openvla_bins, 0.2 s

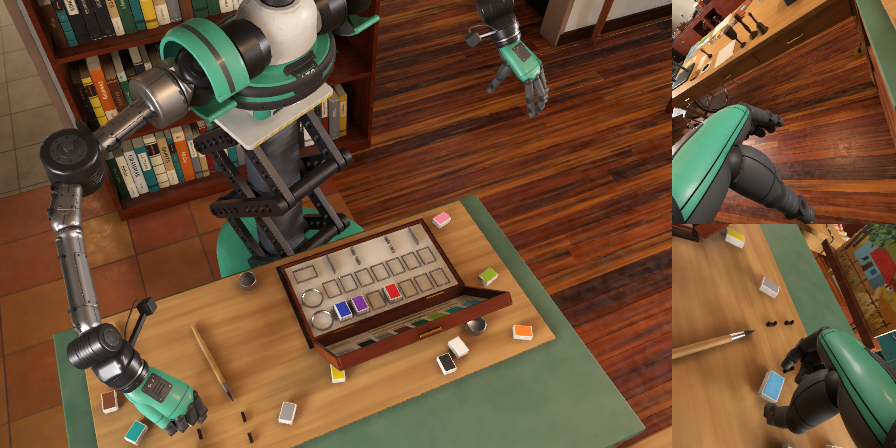R -266 328 1055, -1 61 79, 92 32 -24, 30, tips 15 16 124, 15 78 126, 7 43 74, -10 41 66, -21 39 59. L 407 -286 1396, 1 62 79, -73 -54 43, 96, tips 15 12 123, 21 -106 124, 4 -106 125, -13 -107 122, -28 -104 102. Base. Camera 1075, 0 -61 -79

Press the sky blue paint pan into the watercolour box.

128 132 133 128 128 128 65 128 130 128 128 124 128 128 128 128 128 128 128 128 128 128 128 128 128 128 128 128 255 128 128 128 128 128 128 128 128 128 128 128 128 128 128 128 128 128 128
